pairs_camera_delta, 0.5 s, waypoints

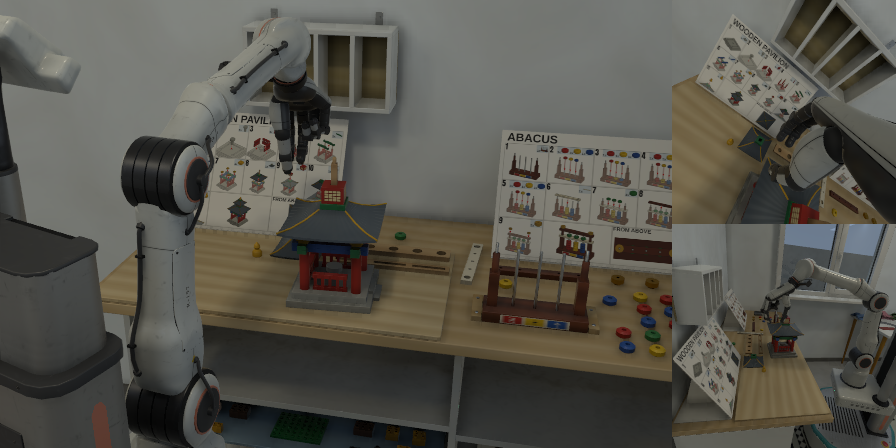R -93 -134 1556, 0 93 38, 18 -37 91, 45, tips 21 33 176, 33 99 178, 9 99 177, -14 57 94, -30 55 84. Base. Camera 751, 1 -92 -39

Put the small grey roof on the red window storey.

position x=+7 y=+69 z=+137 rotation rx=+0.6 ry=+1.1 rz=+0.5 grip=-1 thumb thumb_x=+0 thumb_y=+1 thumb_z=+1 index index_x=+1 index_y=+0 index_z=+0 middle middle_x=+0 middle_y=+0 middle_z=+0 ring ring_x=+0 ring_y=+0 ring_z=+1 little little_x=+0 little_y=+0 little_z=+1 | base forward=+0 left=+0 turn_left=+0.0
